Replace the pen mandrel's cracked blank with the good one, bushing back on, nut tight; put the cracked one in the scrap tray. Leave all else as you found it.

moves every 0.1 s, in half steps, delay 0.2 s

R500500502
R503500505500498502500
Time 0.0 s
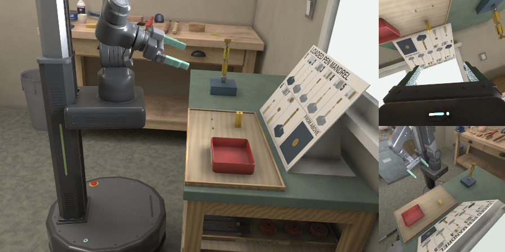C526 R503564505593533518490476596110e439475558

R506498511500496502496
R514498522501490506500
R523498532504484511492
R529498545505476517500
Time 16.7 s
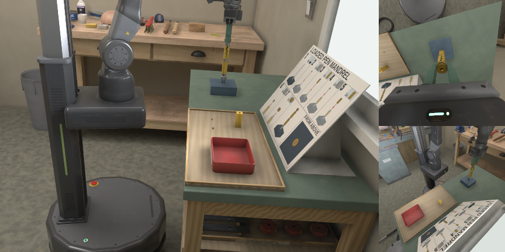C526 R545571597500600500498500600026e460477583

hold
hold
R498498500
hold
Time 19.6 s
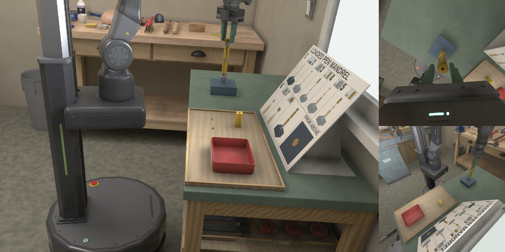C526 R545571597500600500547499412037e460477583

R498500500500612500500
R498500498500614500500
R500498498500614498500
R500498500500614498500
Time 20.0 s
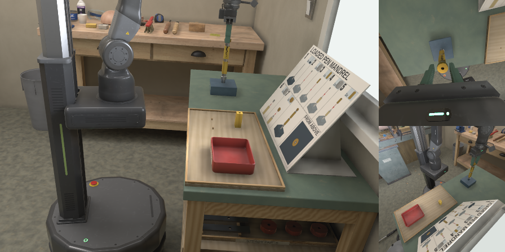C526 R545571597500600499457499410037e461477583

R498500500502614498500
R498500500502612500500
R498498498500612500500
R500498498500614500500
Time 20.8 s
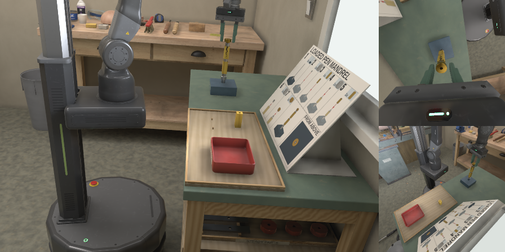C526 R545571597500600499410500543037e460477583

R500500498500576500500
hold
R498498500500506498500
R498498500500500498484
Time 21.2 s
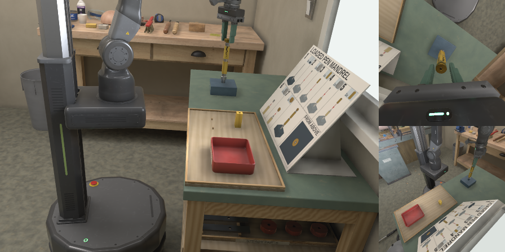C526 R545571597500600500445500584037e461477583

hold
hold
hold
hold
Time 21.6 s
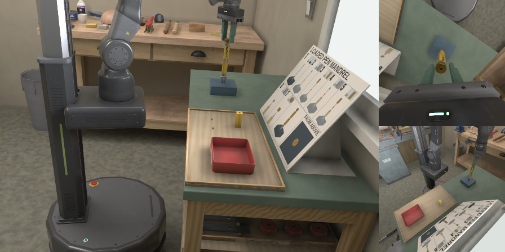C526 R545571597501600499445501584030e460477583

hold
R496498503500496500500
R496498503500462502492
R496498503500418502500
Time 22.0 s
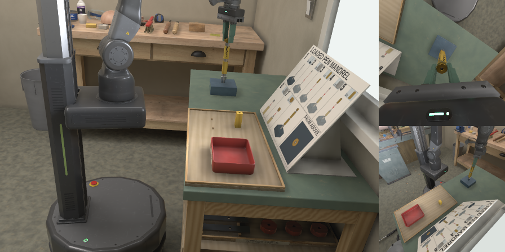C526 R545571597500600499442501581027e460477583

R496498503500394500500
R496498503502386500500
R496498503500384502500
R496498503500384502500
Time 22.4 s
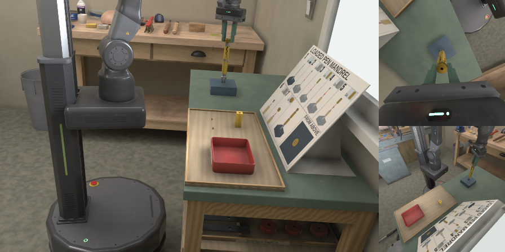C526 R545571597501600499404501529027e460477583

R496498503500386502500
R496498503500386502500
R496498503500384502500
R496498503500384502500
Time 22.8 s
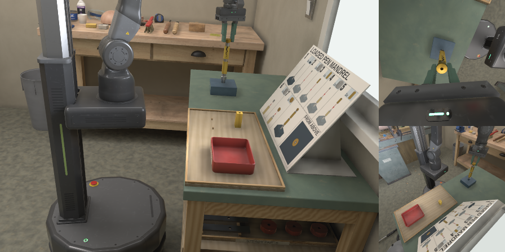C526 R545571597501600499414500449027e460477583

R496498503500386502500
R496498503500386502500
R496498503500384502500
R496498503500384502500
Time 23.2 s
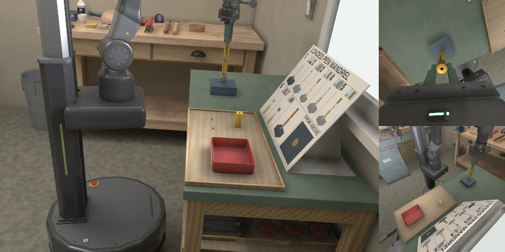C526 R545571597501600500491500400027e460477583

R496498503498384502500
R496498503498386500500
R496498503500386500500
R496498503500384500500
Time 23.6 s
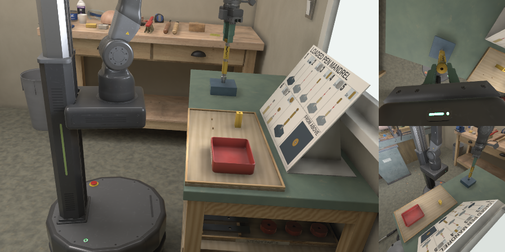C526 R545571597500600500567500426027e460477583

R496498503500384500500
R496498503500384500500
R496498503500386500500
R496498503500386500500
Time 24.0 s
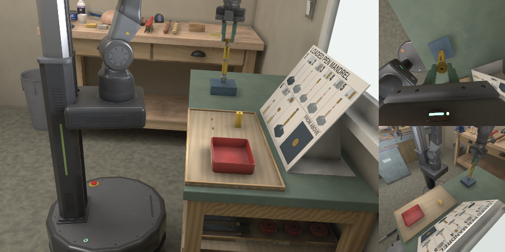C526 R545571597500600500600500491027e460477583

R496498503500384500500
R496498503500384502500
R496498503500386502500
R496498503500386500500
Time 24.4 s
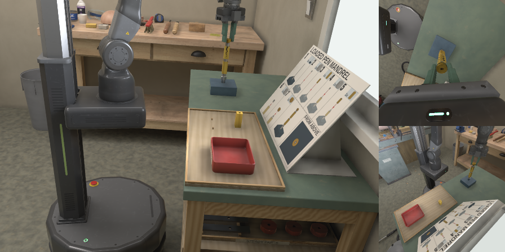C526 R545571597500600500574500567027e460477583

R496498503500384500500
R496498503500386500500
R496498503500422500500
R496498503500468500500
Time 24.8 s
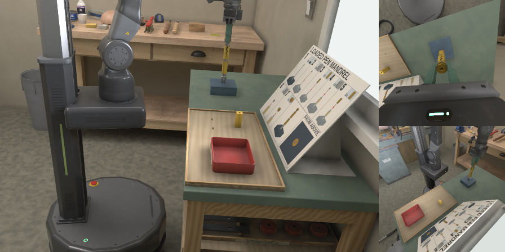C526 R545570597501600500500500600027e460477583

hold
R496498503498498500500
hold
hold
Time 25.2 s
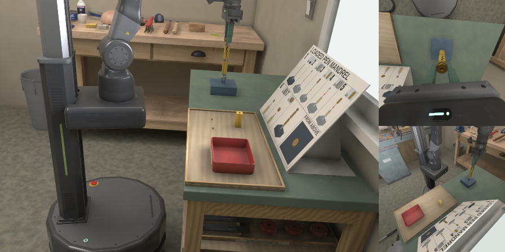C526 R545570597500600500486500599027e460477583

R498498500500500500500
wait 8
R498498500500500500511
hold
hold
hold
hold
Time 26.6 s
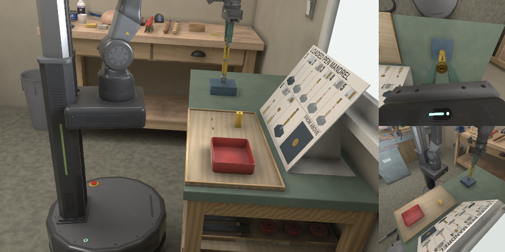C526 R545570597500600500486500599033e460477583

hold
R498500498500520500500
R498500500500564500500
R496500501500600500500
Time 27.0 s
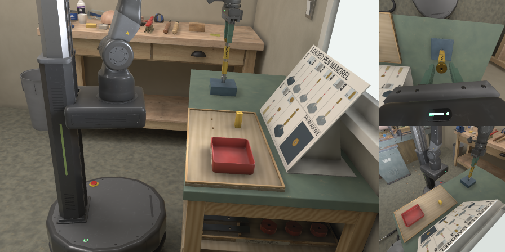C526 R545570597500600500491500600038e460477583

R498500500500612500500
R498498500500612500500
R498498500500614500500
R498498500500614500500
